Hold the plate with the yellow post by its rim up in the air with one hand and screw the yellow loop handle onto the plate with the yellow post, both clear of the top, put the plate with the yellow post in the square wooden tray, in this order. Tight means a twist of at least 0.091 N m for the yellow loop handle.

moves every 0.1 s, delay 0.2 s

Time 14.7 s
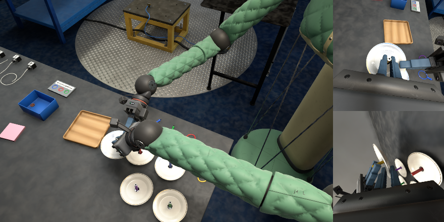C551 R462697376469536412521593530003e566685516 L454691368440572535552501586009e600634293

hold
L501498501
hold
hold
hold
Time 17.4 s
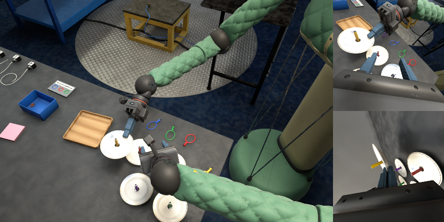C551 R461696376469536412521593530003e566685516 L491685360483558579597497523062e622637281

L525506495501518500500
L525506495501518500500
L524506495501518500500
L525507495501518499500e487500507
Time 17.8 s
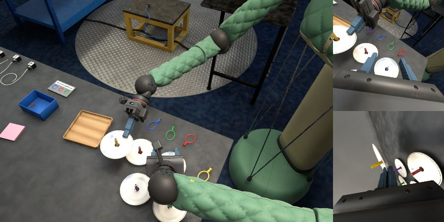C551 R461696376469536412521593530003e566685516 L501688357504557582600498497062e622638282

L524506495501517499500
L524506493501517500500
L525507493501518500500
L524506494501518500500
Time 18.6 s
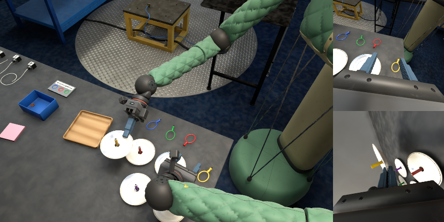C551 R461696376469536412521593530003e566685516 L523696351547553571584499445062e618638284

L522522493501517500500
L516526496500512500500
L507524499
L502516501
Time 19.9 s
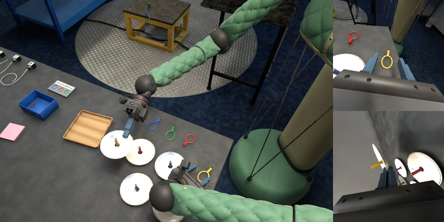C551 R461696376469536412521593530003e566685516 L534713350561552559569500428054e617644288

L503508503
L501505502
hold
L501499501499499501500
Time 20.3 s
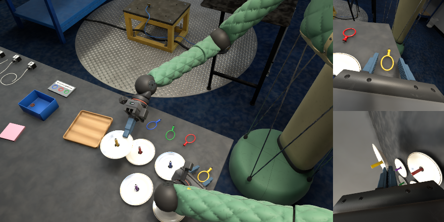C551 R461696376469536412521593530003e566685516 L535718351561552560570500428054e618646289

hold
L501498500500500500500
hold
hold
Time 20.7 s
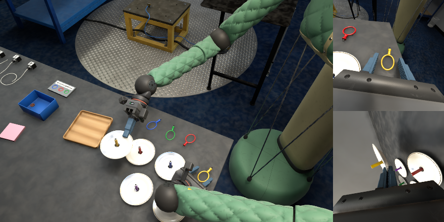C551 R461696376469536412521593530003e566685516 L535719351560553560570500429054e618646289

L501499502
L501500501
L501501501
L501502501
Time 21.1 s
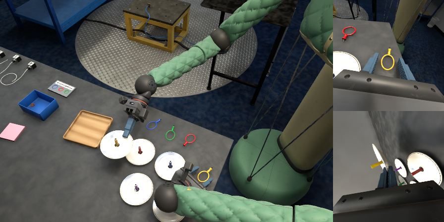C551 R461696376469536412521593530003e566685516 L535719351561552560570500429054e618646289

L501502501
L501501501
L501501501
L501501501
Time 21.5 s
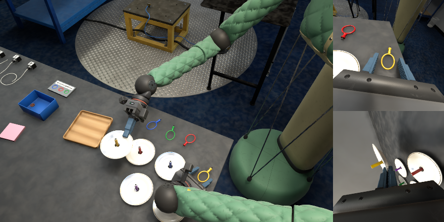C551 R461696376469536412521593530003e566685516 L535720351561552560570500429054e618647289

L501498501
hold
hold
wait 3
L501498501500500500460
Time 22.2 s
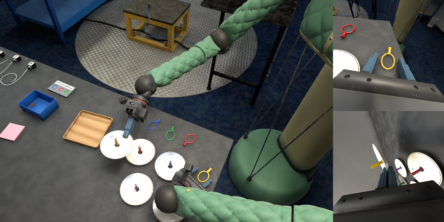C551 R461696376469536412521593530003e566685516 L535721351561552560570500429054e618647289

L501498501500500500460
L500498501499500500460
L500499501499500500490
L501499501500500500490
L502498501500500500490
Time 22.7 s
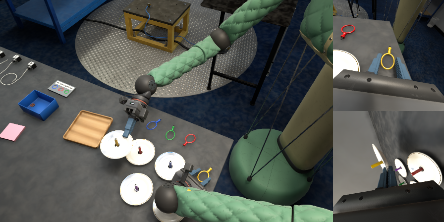C551 R461696376469536412521593530003e566685516 L535720351561553560570500429038e618647290

hold
hold
hold
L498485499
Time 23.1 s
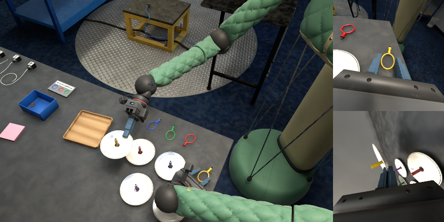C551 R461696376469536412521593530003e566685516 L536721351561553560570500429038e618647289

L495471496
L492458495499498499500
L489453497498496497500
R502498503 L486457501496492493500
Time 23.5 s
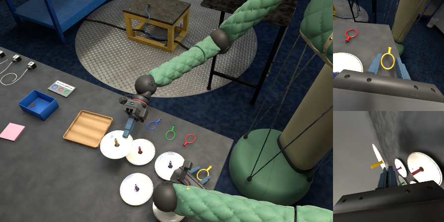C551 R461696376469536412521593530003e566685516 L533710349560553560571499430038e618643287

R501498504500501500500 L486470505494489489500
R501498504 L486479507494488488500
R502497504500501500500 L486484508494488489500
R502497504 L487487509493487489500
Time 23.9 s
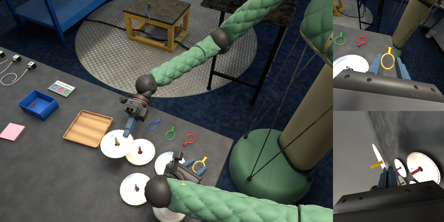C551 R462696377468536412521593531003e567685517 L527696350558549565579483442038e615638286

R502497504499501501500 L487488510493487489500
R502497505 L488489510494488489500
R502498505499501500500 L488490510494488488500
R501498504500501500500 L487490509493487488500
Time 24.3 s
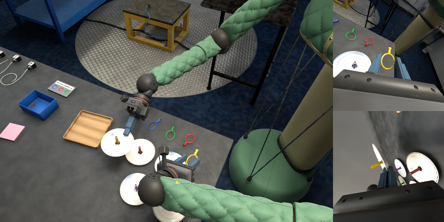C551 R462696378467536413521593530003e568686518 L521691354554546571584464460038e612637287

R501498504500501500500 L487489509493487489500
R502497504500501500500 L487489509493488489500e487495506
R503498504499501500500 L487490509493487488500e486495506
R502498504499501500500 L487490509493487489500
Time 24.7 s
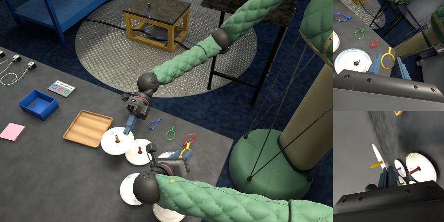C551 R462696380466536413522593530003e569687519 L514688357548544576581445480038e609635287

R501497505500501501500 L487489509493488489500
R501497505500501501500 L487489510493487489500
R502498504500501500500 L487491509494487489500
R502498504500501500500 L487490509494487488500
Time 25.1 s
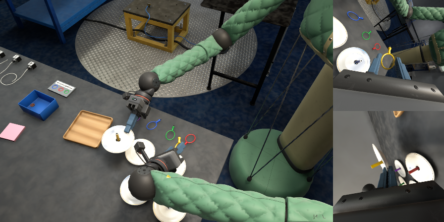C551 R462696381464536414522593529003e570687520 L508684361541544580572431502038e607632287

R502497504499501500500 L487489509493488488500
R502497504499501500500 L487490509493488489500
R502498505 L487490509493487489500
R501498505500501500500 L487490509493487489500
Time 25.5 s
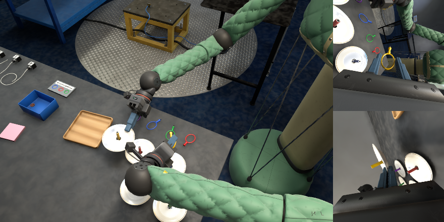C551 R463696382463536414523593529003e571688521 L502680364534545583556420521038e605630288

R501498504500502500500 L486490509493487489500
R502498504 L487492509493488489500
R502498504499501501500 L487492508493488488500
R501497505 L487492508493487488500
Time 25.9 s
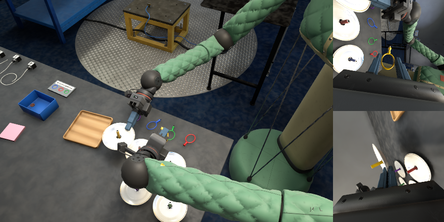C551 R463696384461536415524593529003e572689521 L496677367526549584535415539038e602627288

R502497504500501500500 L487492508493487489500
R502497504500501500500 L487492508493487489500
R502497504 L487493508493487489500
R502498504500501500500 L487494508493487488500
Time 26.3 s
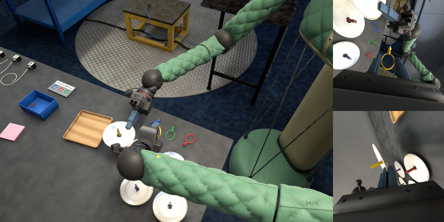C551 R463696385460536416524593528003e574690522 L489674370519553583511415552038e599623288

R502498504 L487493508493488488500
R502498504499501501500 L487494508493488489500
R501498505499501501500 L487493508493487489500e482488510
R502498504500501500500 L488493508493487489500
